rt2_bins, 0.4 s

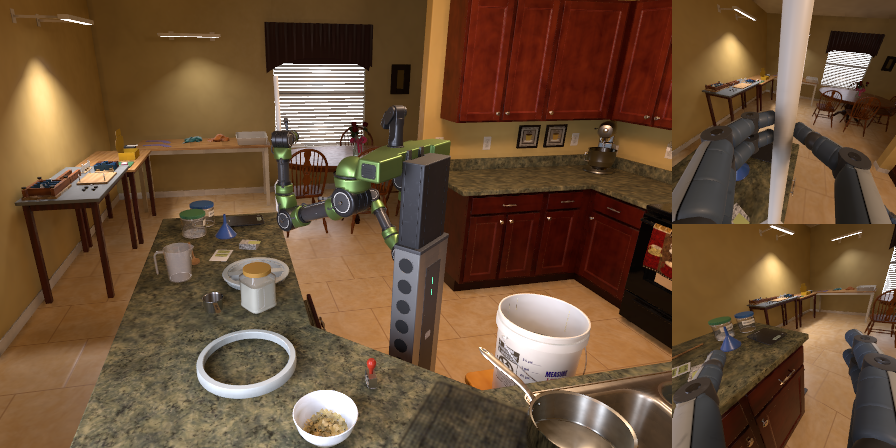R 560 -232 1163, 100 0 -7, 0 -100 0, 126, tips 0 -75 146, 12 74 147, -12 74 147. L 642 41 1501, 90 -42 -11, -42 -91 0, 15, tips 0 17 144, 12 -16 146, -12 -16 146. Base. Camera -906 1570 1859, 58 -74 -35, -78 -62 1

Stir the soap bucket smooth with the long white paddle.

0 128 128 128 128 128 128 0 128 128 128 128 128 128 128 128 128 128 128 128 128 128 128 254 128 128 128 128 128 128 128 128 128 128 124 137
